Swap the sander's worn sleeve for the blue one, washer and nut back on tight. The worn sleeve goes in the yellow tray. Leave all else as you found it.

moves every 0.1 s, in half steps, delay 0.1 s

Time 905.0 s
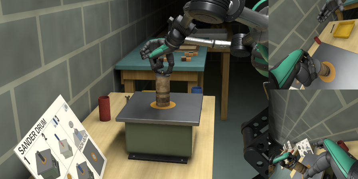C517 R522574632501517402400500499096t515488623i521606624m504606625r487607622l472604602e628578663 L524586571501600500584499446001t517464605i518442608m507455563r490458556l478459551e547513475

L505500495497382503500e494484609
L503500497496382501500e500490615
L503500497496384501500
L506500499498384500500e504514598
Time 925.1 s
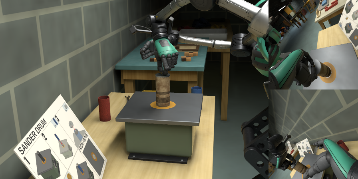C517 R522574632501517402400500499096t515488623i521606624m504606625r487607622l472604602e628578663 L525586572500600500470500595002t517465606i518443608m506455563r490457556l478458551e557509529

Lt501495498i501506497
Lt500499500i500501500
Lt500501500i500499500
Lt500502500i500498500
Lt500502499i500498499
Lt500503499i500498499
Lt500506500i499493500m500501503r500502502l500501501
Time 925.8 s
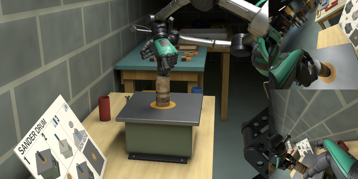C517 R522574632501517402400500499096t515488623i521606624m504606625r487607622l472604602e628578663 L525586571500600500470500595006t517468606i518440608m506455563r490457556l478458551e557509529

Lt500505501i499494500m500501506r500501504l501503503
Lt501502501r500503504l501502505
Lm500500506r500501506
L500498500500516500500m500500506r500501503l500500502
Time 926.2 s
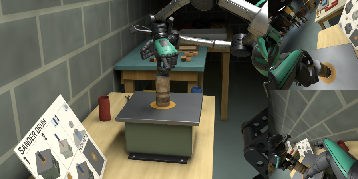C517 R522574632501517402400500499096t515488623i521606624m504606625r487607622l472604602e628578663 L525586571500600500470500595013t517473606i517434608m506456568r490459560l479461555e557509529

L501500498500558500500r500500502l500500502e487494472
L501500496500596498500r500500502e469500442
L501500496502614500500m500500501l500500502e458506424
L499498496502616500500r500500502
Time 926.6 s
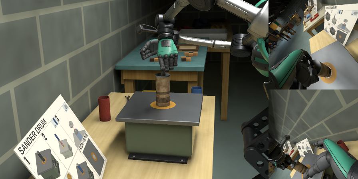C517 R523574632501517402400500499096t515488623i521606624m504606625r487607622l472604602e628578663 L525586571501600500514500599012t517472607i517434608m506456574r490460564l479461557e554508524

L500498498502616500500r500500502l500500502
L500498498500616500500e490478420
L500498498500614500500e483496405
L497500497502614500500
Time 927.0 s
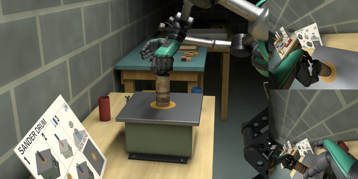C517 R523574632501517402400500499096t515488623i521606624m504606625r487607622l472604602e628578663 L524586570501600499587500550012t517472607i517434608m506456574r490460566l478461560e549506504

L497500497502614500500
L498500499502616500500e500504391
L498500500502616500500
L498500500502612500500e505524398
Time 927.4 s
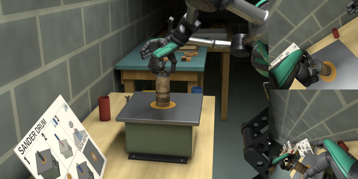C517 R522573632501518402400500499096t515488623i521606624m504606625r487607622l472604602e628578663 L524586570500600499598500481012t517472607i517434608m506456574r490460566l478461560e548506488

L498502499502604500500
L496500499501598498500
L496500501501590498500
L496500501503584497500e496538468
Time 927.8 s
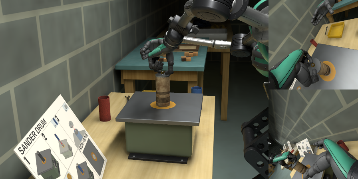C517 R522574632501518402400500499096t515488623i521606624m504606625r487607622l472604602e628578663 L524586570500600499561499421012t517472607i517434608m506456574r490460566l478461560e549512471

L496500501503580497500
L497500503501582498500e483554496
L499500502501584498500
L499500502501590498500
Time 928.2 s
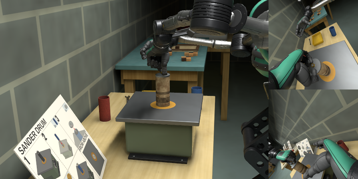C517 R523574632501518402400500499096t515488623i521606624m504606625r487607622l472604602e628578663 L523586571499600499509499400012t517472607i517434608m506456574r490460566l478461560e547521467

L499500502501600498500e471558549
L501500504500610498500
L501500506500616500500
L503500503500618498500e480526608
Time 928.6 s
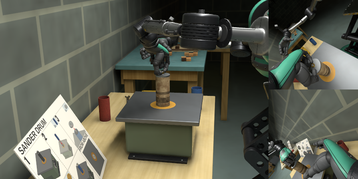C517 R522573632501518402400500499096t515488623i521606624m504606625r487607622l472604602e628578663 L523586571500600500442500418012t517472607i517434608m506456574r490460566l478461560e541532476

L503500503500618498500
L504500501500616498500e499504618
L504500501498616500500
L504498499498600500500
